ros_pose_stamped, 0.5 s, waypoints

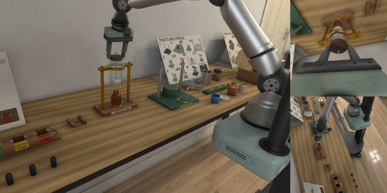R 566 344 1108, 27 -5 -96, 17 98 0, 57. Camera -243 859 1353, 69 -59 -42, -63 -77 6
pose: {position: {x: 0.5661, y: 0.3444, z: 1.1083}, orientation: {x: 0.087, y: 0.986, z: -0.011, w: 0.138}}
gripper: {position: 0.0574}

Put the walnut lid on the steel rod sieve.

pose: {position: {x: 0.5659, y: 0.3443, z: 1.1069}, orientation: {x: 0.087, y: 0.986, z: -0.011, w: 0.138}}
gripper: {position: 0.0724}
